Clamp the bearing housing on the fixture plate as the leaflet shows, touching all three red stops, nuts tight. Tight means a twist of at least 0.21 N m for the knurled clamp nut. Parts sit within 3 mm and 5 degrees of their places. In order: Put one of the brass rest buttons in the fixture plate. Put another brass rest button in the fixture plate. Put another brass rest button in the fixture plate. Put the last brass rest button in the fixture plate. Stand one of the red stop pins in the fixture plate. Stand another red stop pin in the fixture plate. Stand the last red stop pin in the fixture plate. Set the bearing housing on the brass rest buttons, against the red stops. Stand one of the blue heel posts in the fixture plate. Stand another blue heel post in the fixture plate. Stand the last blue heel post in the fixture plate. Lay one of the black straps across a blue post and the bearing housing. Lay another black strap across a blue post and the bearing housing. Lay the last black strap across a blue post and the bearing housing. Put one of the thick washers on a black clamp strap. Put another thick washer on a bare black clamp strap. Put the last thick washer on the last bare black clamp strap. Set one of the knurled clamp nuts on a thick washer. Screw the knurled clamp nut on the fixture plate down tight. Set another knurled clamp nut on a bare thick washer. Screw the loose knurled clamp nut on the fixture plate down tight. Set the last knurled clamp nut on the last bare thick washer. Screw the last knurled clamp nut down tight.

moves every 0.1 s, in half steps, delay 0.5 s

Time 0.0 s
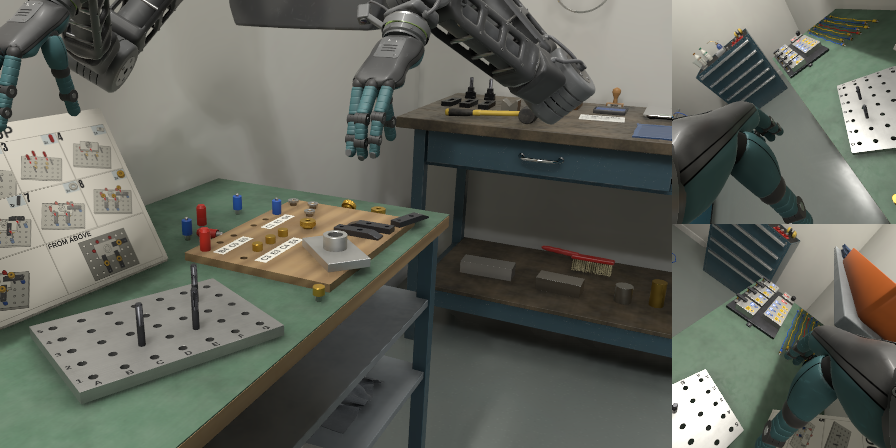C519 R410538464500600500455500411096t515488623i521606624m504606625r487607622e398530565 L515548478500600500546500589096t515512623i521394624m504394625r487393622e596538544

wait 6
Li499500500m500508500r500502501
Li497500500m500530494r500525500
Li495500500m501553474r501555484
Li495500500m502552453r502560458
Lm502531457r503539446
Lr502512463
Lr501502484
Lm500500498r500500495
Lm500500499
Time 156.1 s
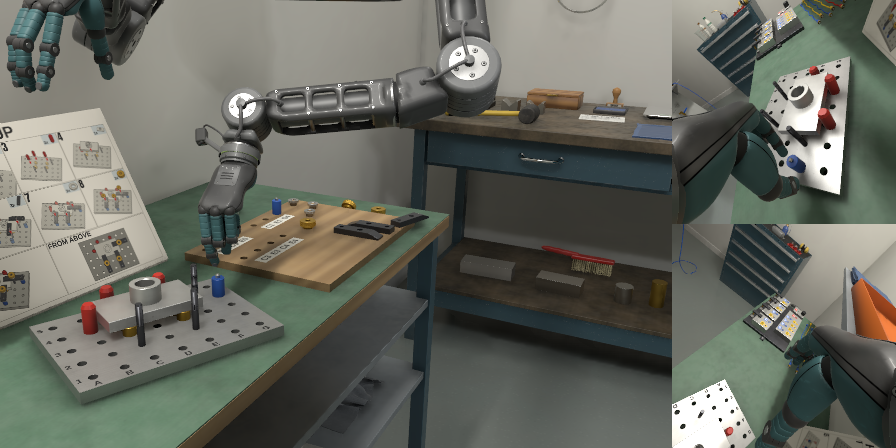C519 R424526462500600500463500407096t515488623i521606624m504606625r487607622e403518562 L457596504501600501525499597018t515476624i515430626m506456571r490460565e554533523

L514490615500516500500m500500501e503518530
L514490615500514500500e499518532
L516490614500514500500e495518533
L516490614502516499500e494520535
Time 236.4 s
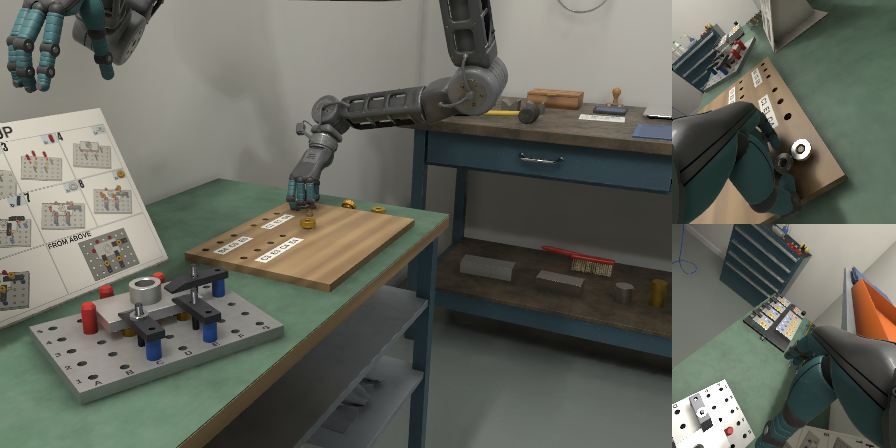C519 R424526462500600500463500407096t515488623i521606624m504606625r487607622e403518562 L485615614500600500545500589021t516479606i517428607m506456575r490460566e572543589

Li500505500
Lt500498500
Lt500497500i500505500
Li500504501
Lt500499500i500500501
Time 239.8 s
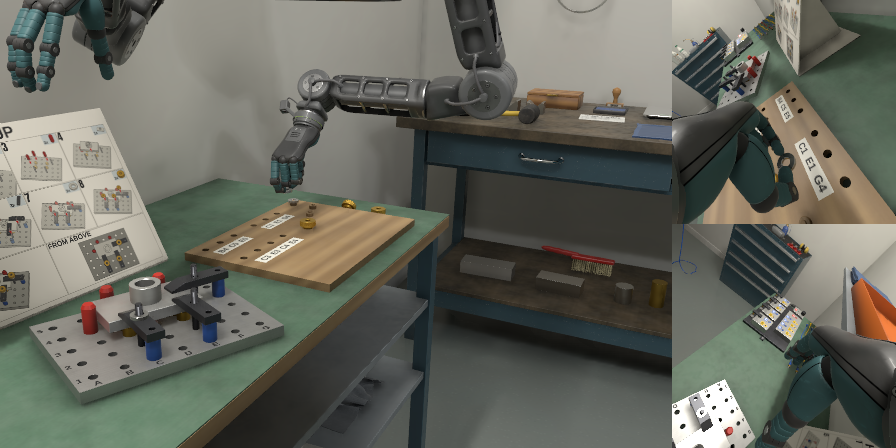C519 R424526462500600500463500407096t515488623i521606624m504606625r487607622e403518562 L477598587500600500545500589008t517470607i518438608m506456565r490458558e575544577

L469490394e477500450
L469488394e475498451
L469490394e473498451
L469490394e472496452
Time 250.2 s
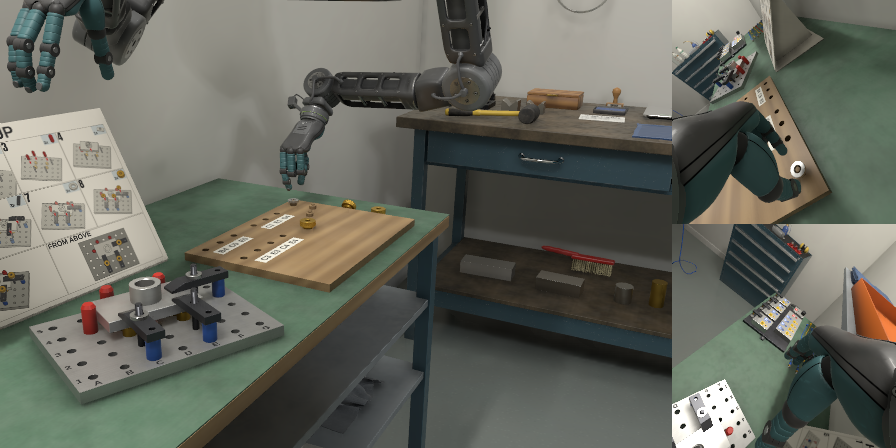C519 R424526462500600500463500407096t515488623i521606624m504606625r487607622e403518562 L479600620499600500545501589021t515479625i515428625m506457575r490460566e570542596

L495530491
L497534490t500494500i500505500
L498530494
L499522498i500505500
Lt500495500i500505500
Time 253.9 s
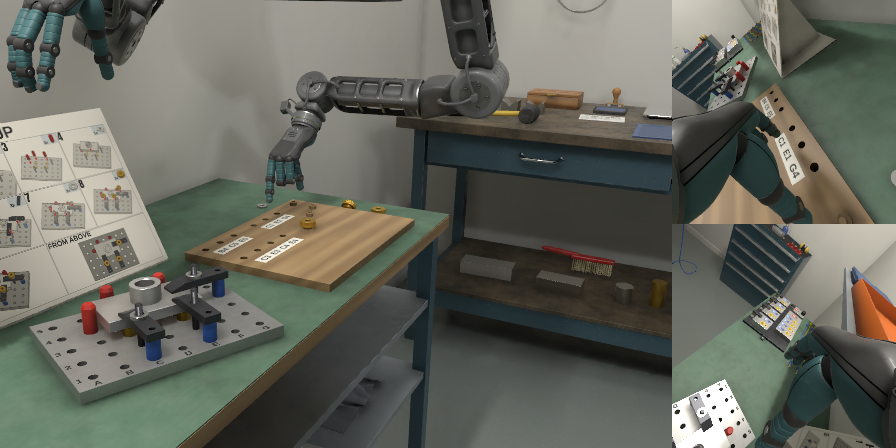C519 R424526462500600500463500407096t515488623i521606624m504606625r487607622e403518561 L475600601500600500550500586071t515511623i515394624m507456574r490460566e572544585

L456516586500518500500t501489484i500512486e445502533
L465512566502514499500t501490486i501511484
L475508545502510499500t500489491i501510490
L490504522t500496497i501503496
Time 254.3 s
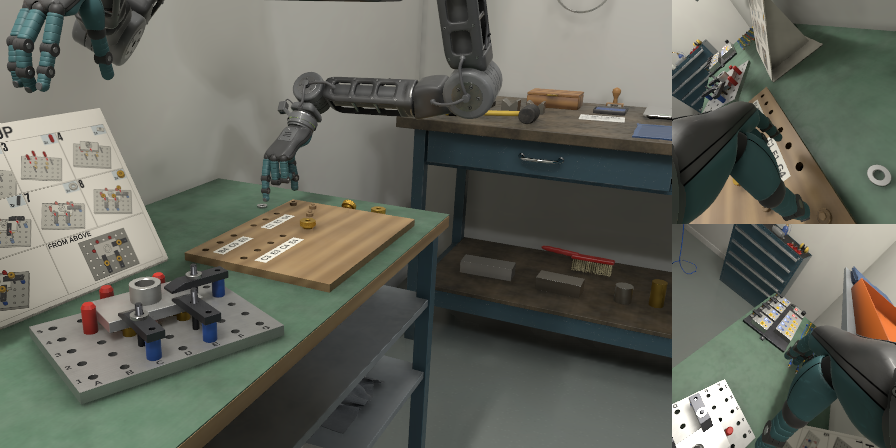C519 R424526462500600500463500407096t515488623i521606624m504606625r487607622e403518561 L472601608500600500555500584054t515499624i515404626m507456574r490460566e568545588

Lt500496499i500504499
L500500500501502502500t500499499i500502499
Lt500497499i500505499m500500498r500500498
L500500500500500500500t500501500i500501500m499500500r500500501
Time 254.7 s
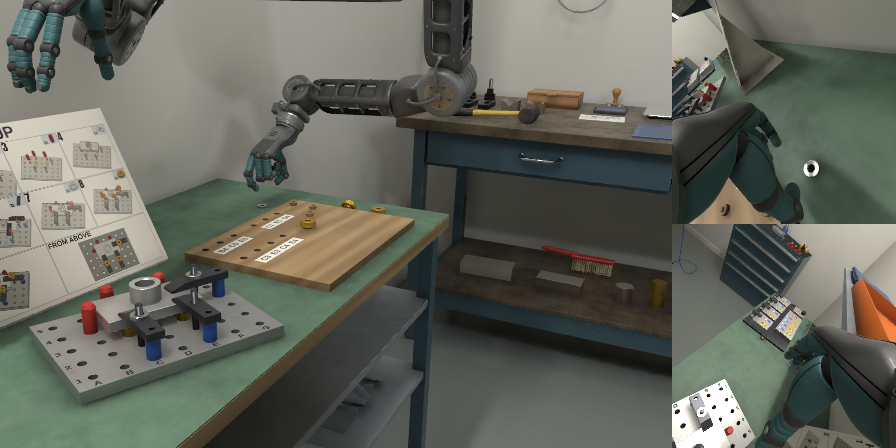C519 R423526462500600500463500407096t515488623i521606624m504606625r487607622e403518561 L463604625500600499565500576032t517485610i516420612m507456574r490460566e557545595

L499502498t500499500r500500501
L499514496i500501500m500500501r500500501
L498528492t500499500i500499500m500500501
L495542491
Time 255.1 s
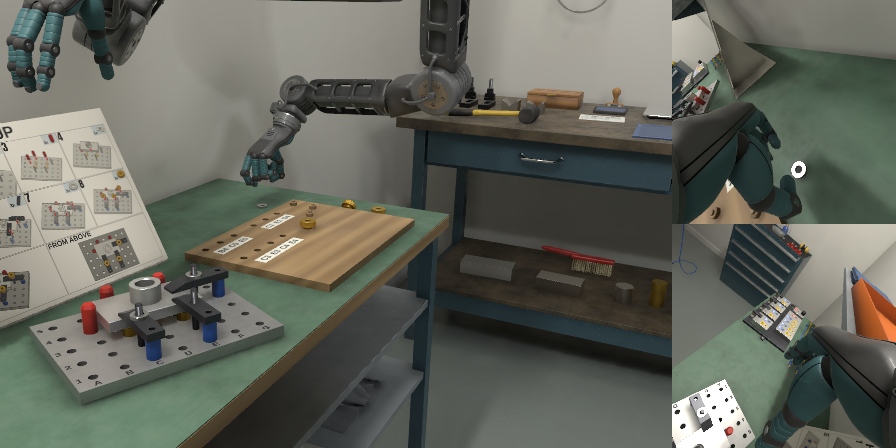C519 R424526462500600500463500407096t515488623i521606624m504606625r487607622e403518561 L461605627500600500567500574023t516480606i516426608m507456574r490460566e556545597

L495550491i500499500
L498542492
L501530496
L501516498
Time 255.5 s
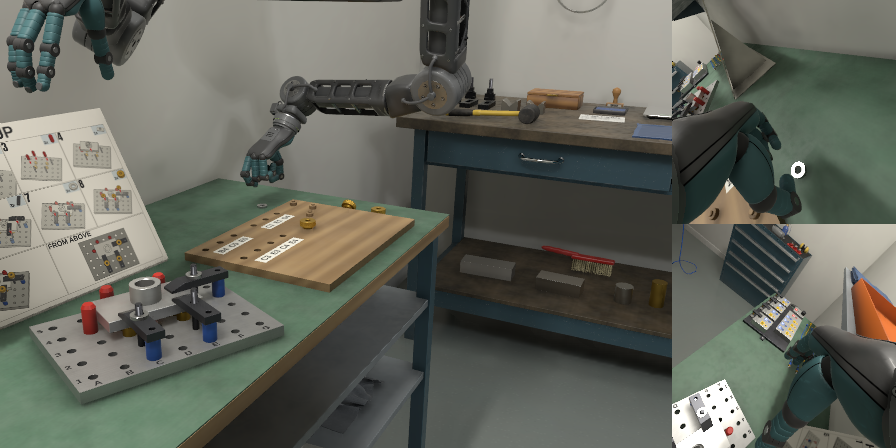C519 R424526462500600500463500407096t515488623i521606624m504606625r487607622e403518561 L461606627500600500567500574021t516479606i517428607m506456574r490460566e555545596

hold
L500500500
hold
hold
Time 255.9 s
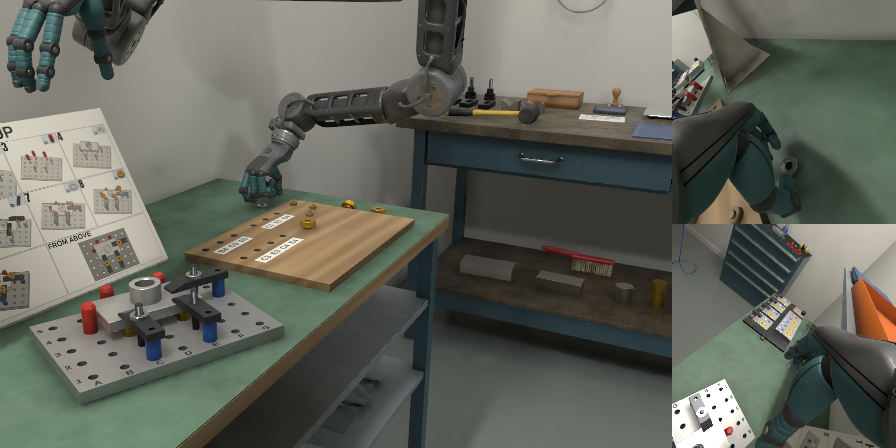C519 R423526462500600500463500407096t515488623i521606624m504606625r487607622e403518561 L460616625500600500567500574021t516478606i517427607m506456574r490460566e553545596

hold
L500502500
hold
L500504500
hold
L500502500
L498502501
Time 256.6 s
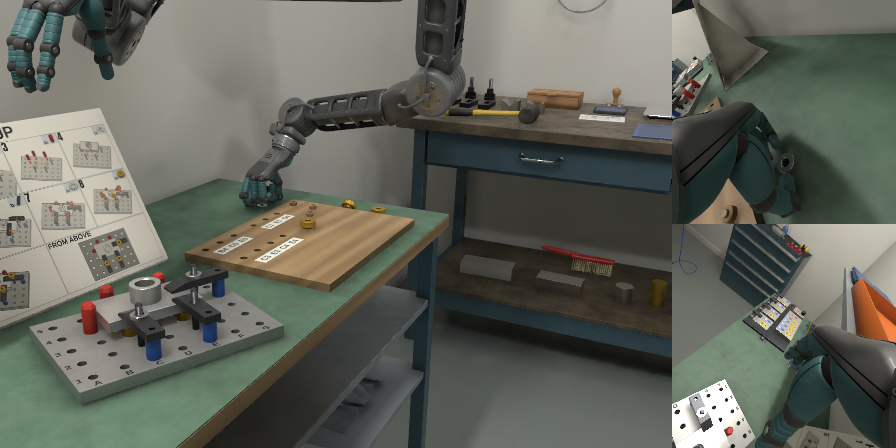C519 R424526462500600500463500407096t515488623i521606624m504606625r487607622e403518561 L460617625500600500567500574021t516478606i517427607m506456574r490460566e553545595

hold
L500502500
hold
hold
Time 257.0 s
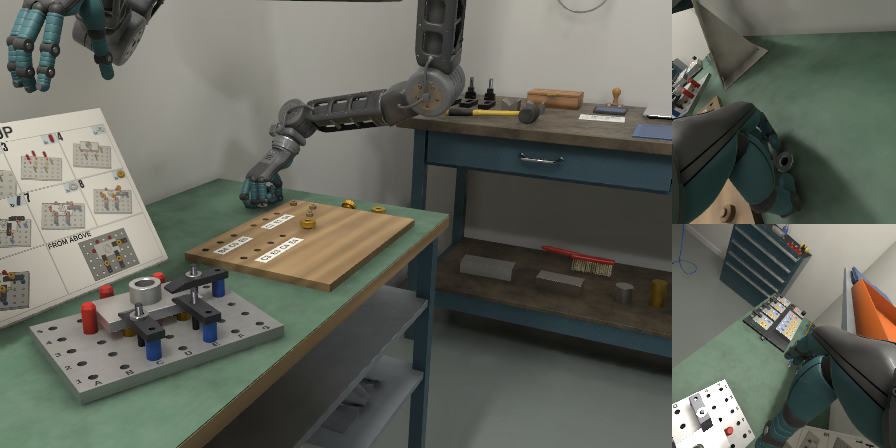C519 R424526462500600500463500407096t515488623i521606624m504606625r487607622e403518561 L461618625500600500567500574021t516478606i517427607m506456574r490460566e552545596

Lt501495500i500504500
hold
Li501504500
Li500504501
Lt500499500i500504501
Lt499503500i500504501
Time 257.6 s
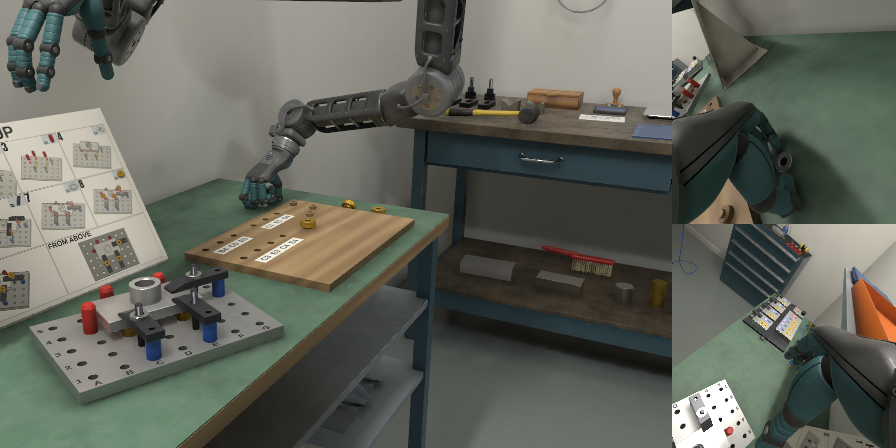C519 R423526462500600500463500407096t515488623i521606624m504606625r487607622e403518561 L460618625500600500567500574021t516478606i517427607m506456574r490460566e552545596

Lt500504500i501505500
Li501505500
Lt500502500i500505500
Li500505500
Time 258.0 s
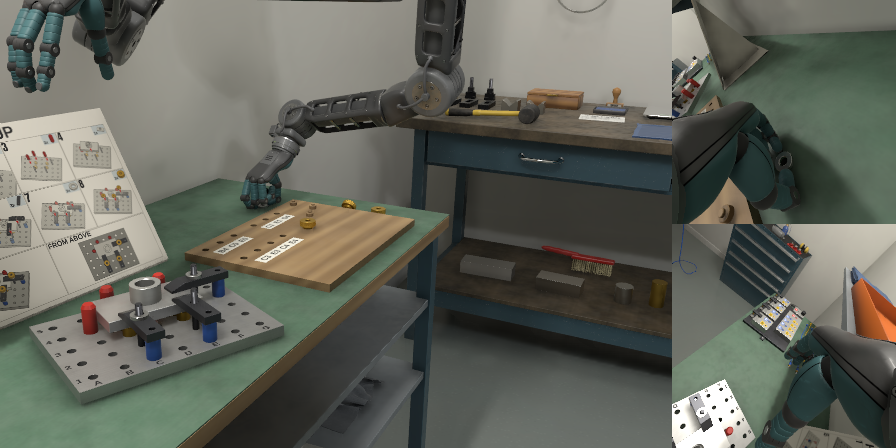C519 R424526462500600500463500407096t515488623i521606624m504606625r487607622e403518561 L460618625500600500567500574014t517473606i517433607m506456574r490460566e552545596

Li500505500
Li501505500
Li500500501
L500502500t500497499i500501499m500500499r500500499
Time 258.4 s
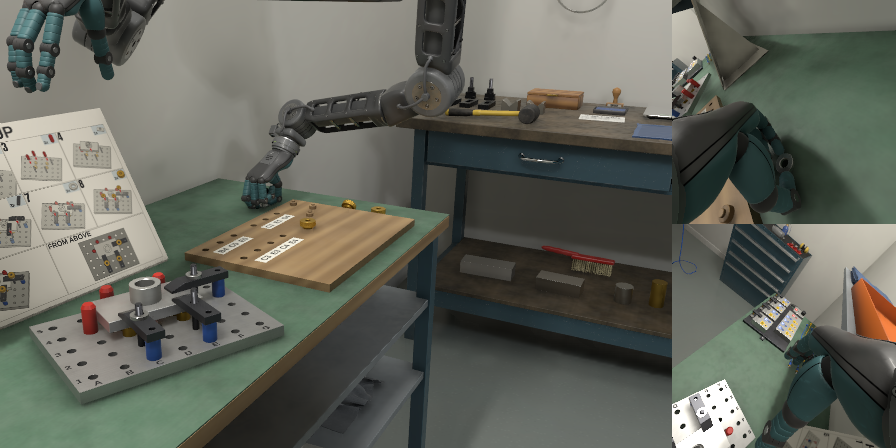C519 R424526462500600500463500407096t515488623i521606624m504606625r487607622e403518561 L460618625500600500567500574014t517477606i518438607m506456574r490460566e552545596

Lt500495499i500502498m500500497r500500497
hold
Li501504499m500500497r500500497
Lt501498499m500500497r500500497
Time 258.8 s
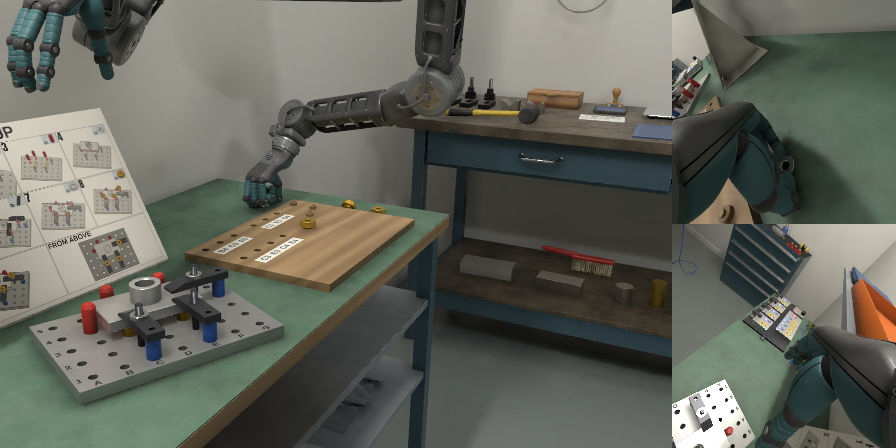C519 R424526462500600500463500407096t515488623i521606624m504606625r487607622e403518561 L460618625500600500567500574013t517478606i519442608m506456574r490460566e552545596

Lm500500497
Lm500500497r500500497
hold
L500498500m500500497r500499498
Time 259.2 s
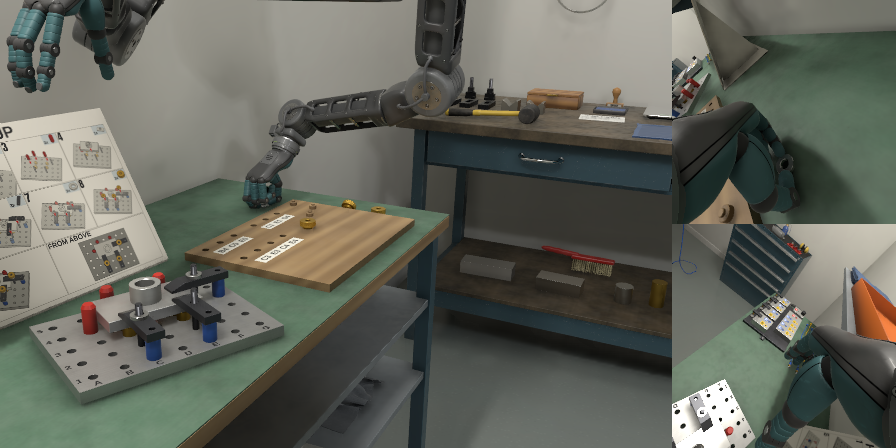C519 R424526462500600500463500407096t515488623i521606624m504606625r487607622e403518561 L460618626500600500567500574011t517475606i518441608m506456571r490460563e552545596

L500490500
L500484500
L500482500m500499499r499499499
L500486500
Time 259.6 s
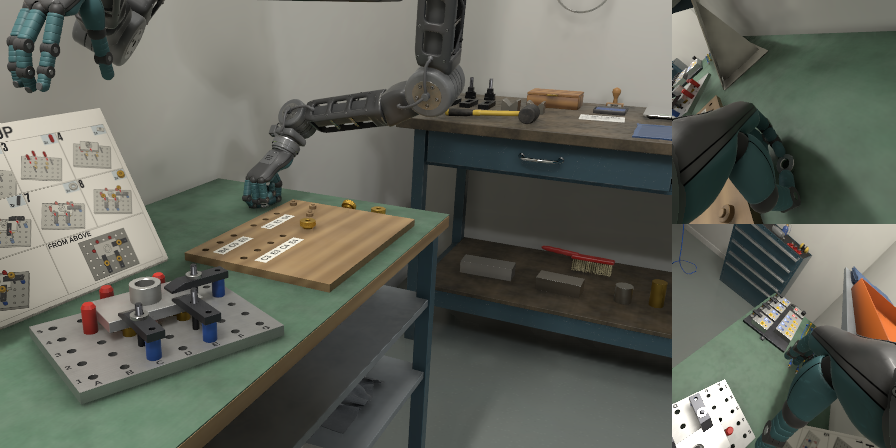C519 R424526462500600500463500407096t515488623i521606624m504606625r487607622e403518561 L460618626500600500567500574011t517475606i519441608m506456568r490459560e552545596

L498492501
hold
hold
hold
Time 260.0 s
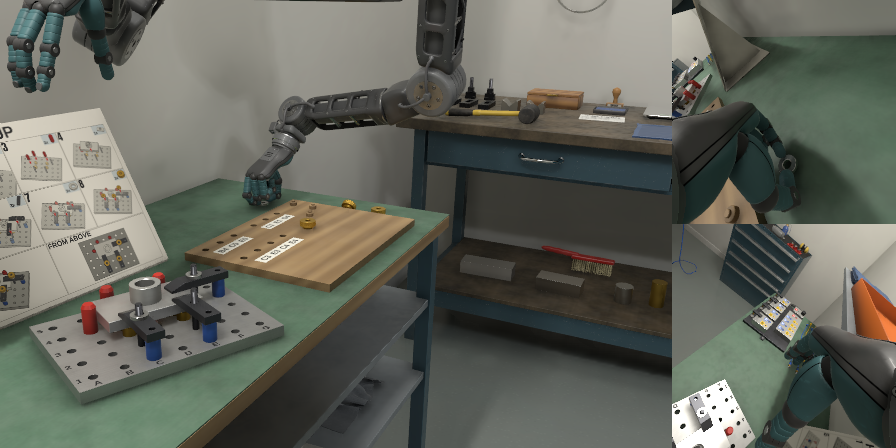C519 R424526462500600500463500407096t515488623i521606624m504606625r487607622e403518561 L461616625500600500567500574010t518474606i519442608m506456565r490459558e553545596

L499480498
L499458490
L497438470500498500500
L497432445500496500500
L495442418500494500500e520506463
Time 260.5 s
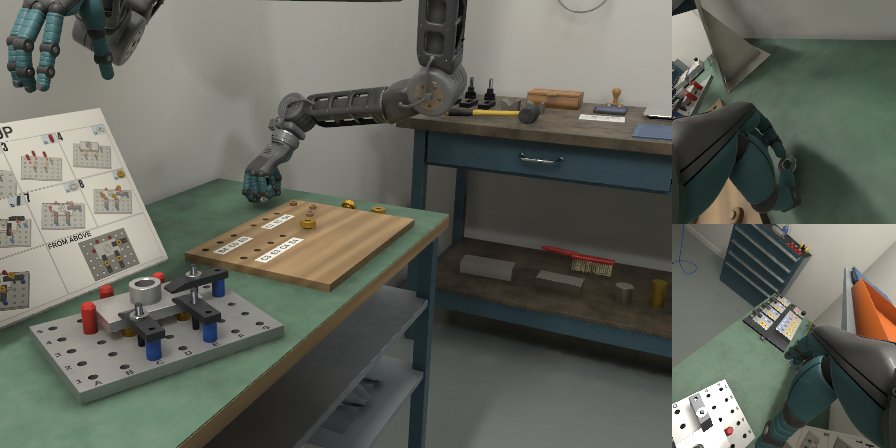C519 R424526462500600500463500407096t515488623i521606624m504606625r487607622e403518561 L460614625500600500567500574011t518474606i519442608m506455565r489458558e553545596

L493462398e517510451
L492478386498496501500e516508447
L494486385498494501500e514508448
L494488387500494500500e510506449
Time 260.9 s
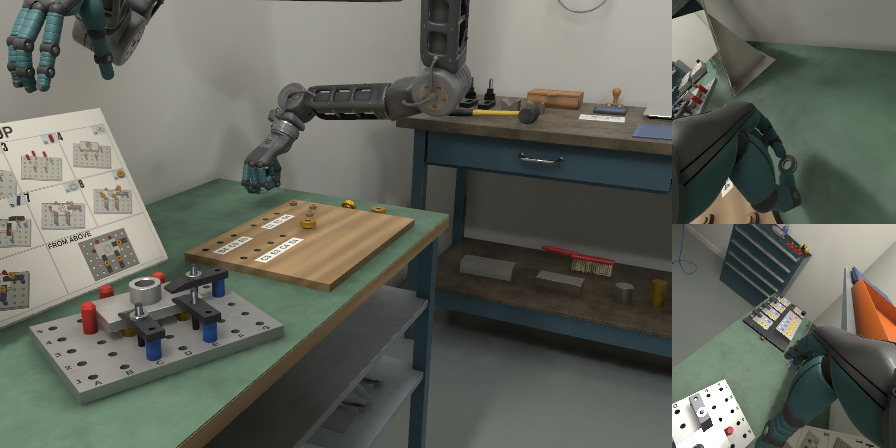C519 R424526462500600500463500407096t515488623i521606624m504606625r487607622e403518561 L460607623500600500567500575011t518474606i519442608m506455565r489458558e556545595

L494490385500494500500e508504450
L493490383500494500500e506502450
L494490385498494501500e504500449
L494490385498494501500e502500449
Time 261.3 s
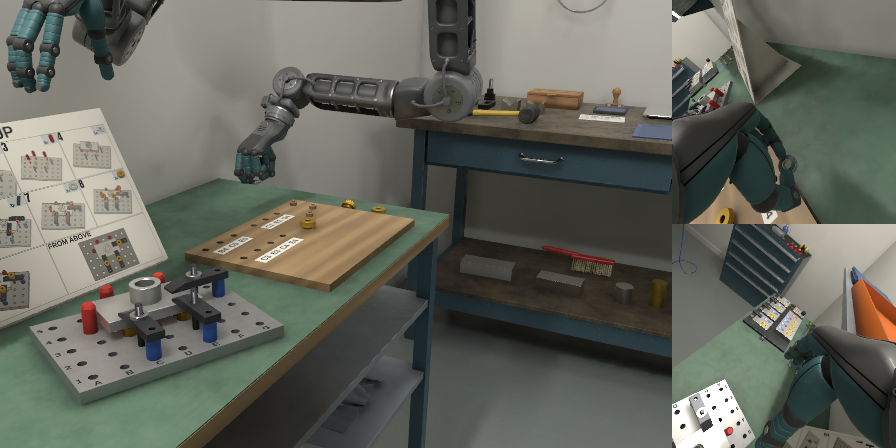C519 R424526462500600500463500407096t515488623i521606624m504606625r487607622e403518561 L459598603500600500564500577011t518474606i519442608m506455565r489458558e561547586

L494490385500494500500e500498450
L494490385500494500500e498498451
L494490385500494500500e496496449
L496490385500494500500e494496450
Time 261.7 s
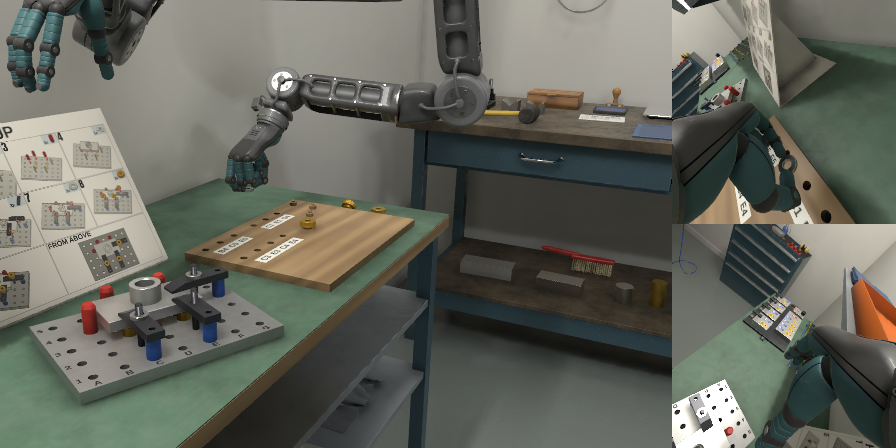C519 R424526462500600500463500407096t515488623i521606624m504606625r487607622e403518561 L458595579500600500561500579011t518474606i519442608m506455565r489458558e563547575

L496490385500494500500e492494450
L494488385500494500500e490492451
L494490385500494500500e487490449
L496490385498494501500
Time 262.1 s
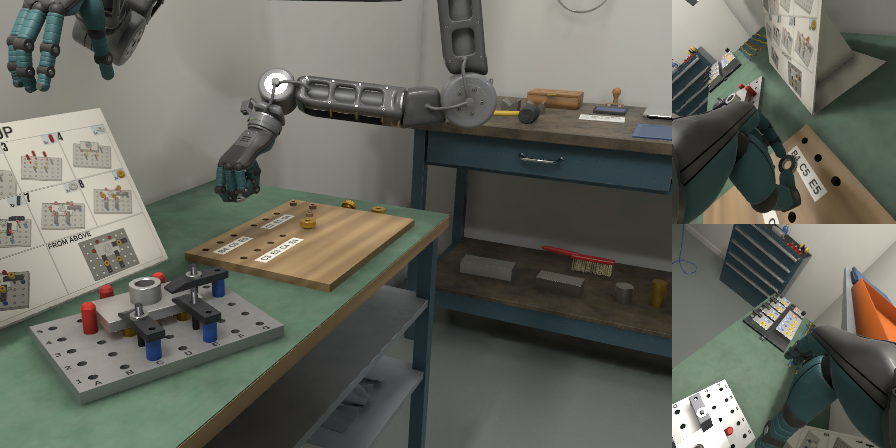C519 R424526462500600500463500407096t515488623i521606624m504606625r487607622e403518561 L457593552500600500557500582011t518474606i519442608m506455565r489458558e563547562

L496490385498494501500
L496488385500494500500
L494488385500494500500
L496488387500494500500e477482448
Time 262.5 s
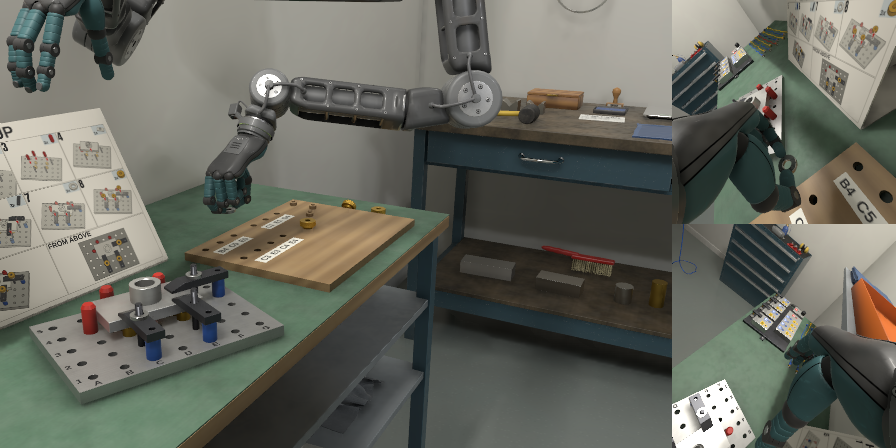C519 R424526462500600500463500407096t515488623i521606624m504606625r487607622e403518561 L455591528500600500554500584011t518474606i519442608m506455565r489458558e561545552

L494490387500494500500e476478447
L496494385498494501500
L495500389
L497524405500496500500
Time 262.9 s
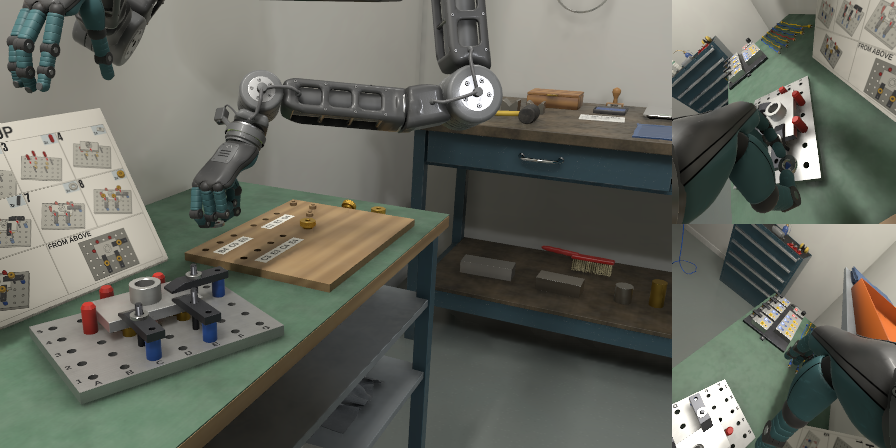C519 R424526462500600500463500407096t515488623i521606624m504606625r487607622e403518561 L454590507500600500551500586011t518474606i519442608m506455565r489458558e558544544

L499546423500496500500
L499552454
L501544481
L499526498
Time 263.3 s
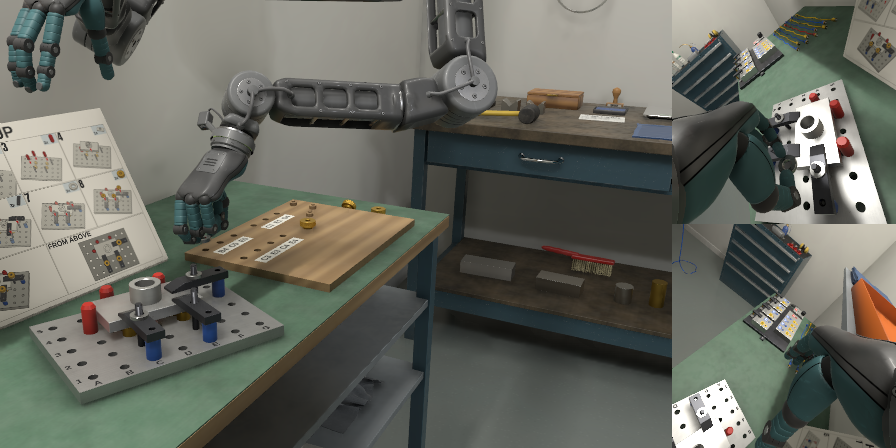C519 R424526462500600500463500407096t515488623i521606624m504606625r487607622e403518561 L453588483500600500547500588011t518474606i519442608m506455565r489458558e552539534

hold
hold
hold
L502500499507506508500
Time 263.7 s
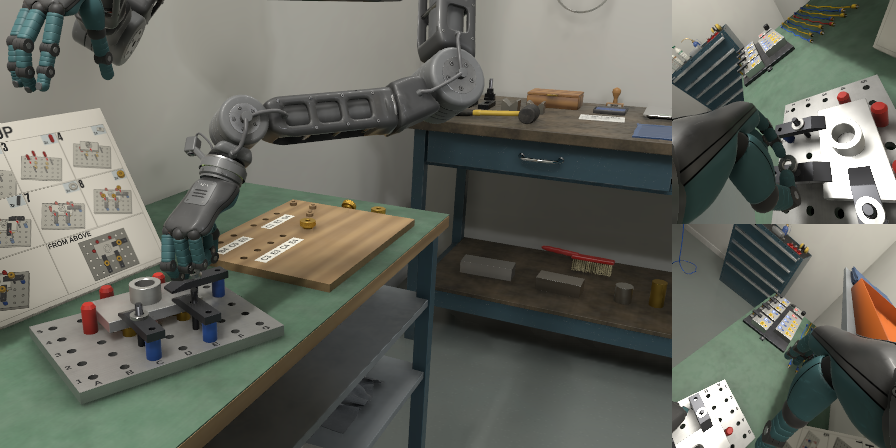C519 R423526462500600500463500407096t515488623i521606624m504606625r487607622e403518561 L452595467501600500546500589011t518474606i519442608m506455565r489458558e546537529

L503498497513514517500
L507498496517516522500
L505496494515518523500t499499500i501505497
L501496496514518525500
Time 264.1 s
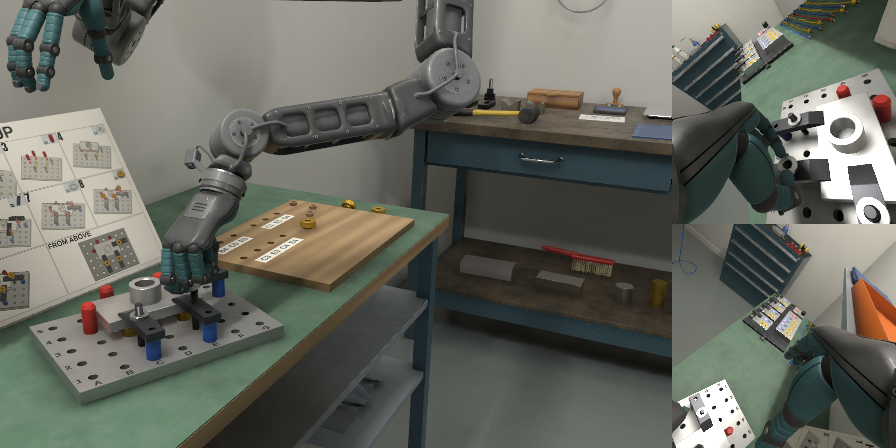C519 R424526462500600500463500407096t515488623i521606624m504606625r487607622e403518561 L452598467500600500546500589011t518474606i519441608m506455565r489458558e545537529

L503496495514516525500
L503498497514516525500
L503498497511516522500
L501498498506510515500
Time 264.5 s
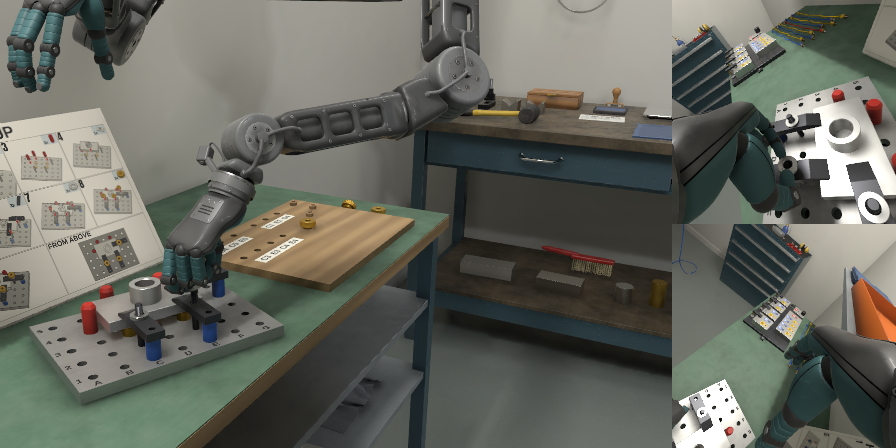C519 R424526462500600500463500407096t515488623i521606624m504606625r487607622e403518561 L453598467491599508552498585011t518474606i519441608m506455565r489458558e549536528

hold
L498500501t500498498i500504498
hold
L500500500502500501500
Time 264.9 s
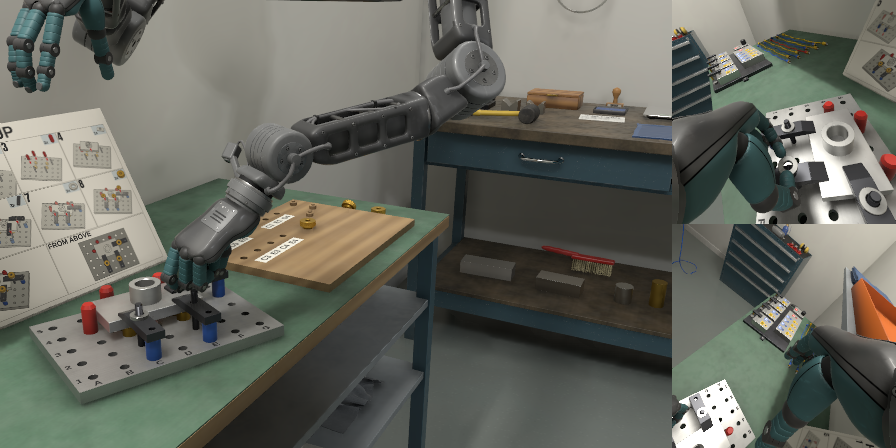C519 R424526462500600500463500407096t515488623i521606624m504606625r487607622e403518561 L452597466476595519563500578011t517475608i519442608m506455565r489458558e554534525

L499502498513502501500
L498504499521502500500e483486478
L498502499516502499500
hold
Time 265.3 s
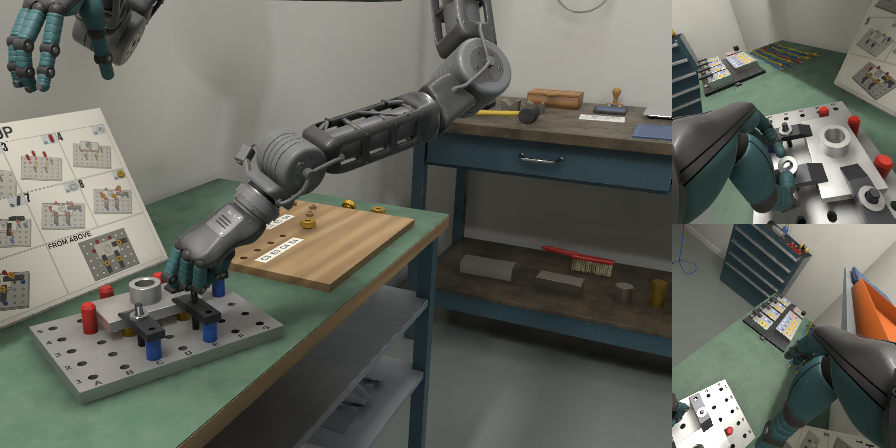C519 R423526462500600500463500407096t515488623i521606624m504606625r487607622e403518561 L452597466471593523566502575011t517475608i519442608m506455565r489458558e555533524

L501502502
hold
hold
L500502500499500504500
